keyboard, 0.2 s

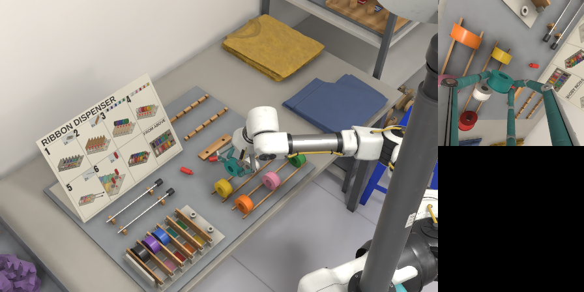R 23 1330 1117, -31 90 30, -64 -44 63, 42, tips 0 -60 199, 10 6 199, -9 6 199. Base. Camera 1449, 0 75 66, 100 0 0

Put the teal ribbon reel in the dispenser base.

> a31 r4 s31 x14
